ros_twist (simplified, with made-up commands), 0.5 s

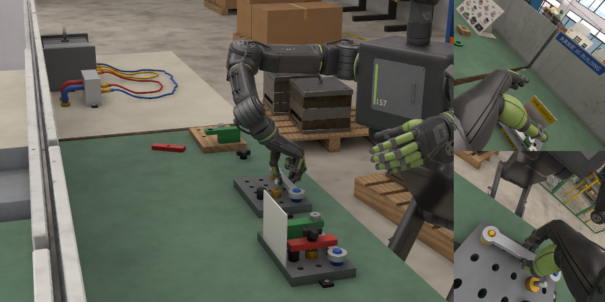R 402 -108 50, -1 -1 -100, -90 44 1, 15, tips 16 30 124, 24 60 126, 6 61 125, -10 43 56, -22 42 51. L 517 259 265, 53 -78 -32, -83 -56 -1, 96, tips 15 12 123, 21 -106 124, 4 -106 125, -13 -107 122, -28 -104 102. Base. Camera 1610 1066 710, -61 -72 -33, -76 65 -1

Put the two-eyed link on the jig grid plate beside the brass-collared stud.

right_twist: {linear: {x: -0.006, y: -0.019, z: 0.061}, angular: {x: 0.01, y: -0.07, z: -0.06}}
right_gripper: {position: 0.030}
right_thumb: {thumb_x: -0.005, thumb_y: -0.054, thumb_z: 0.010}
right_index: {index_x: 0.003, index_y: 0.045, index_z: 0.006}
right_middle: {middle_x: 0.001, middle_y: 0.036, middle_z: 0.006}
right_ring: {ring_x: 0.000, ring_y: -0.002, ring_z: 0.004}
right_little: {little_x: -0.001, little_y: 0.000, little_z: 0.003}
left_twist: {linear: {x: 0.000, y: 0.001, z: 0.000}, angular: {x: 0.00, y: 0.00, z: 0.00}}
left_gripper: {position: 0.096}
left_thumb: {thumb_x: 0.000, thumb_y: 0.000, thumb_z: 0.000}
left_index: {index_x: 0.000, index_y: 0.000, index_z: 0.000}
left_middle: {middle_x: 0.000, middle_y: 0.000, middle_z: 0.000}
left_ring: {ring_x: 0.000, ring_y: 0.000, ring_z: 0.000}
left_little: {little_x: 0.000, little_y: 0.000, little_z: 0.000}
cmd_vel: {linear: {x: 0.000, y: 0.000}, angular: {z: 0.000}}
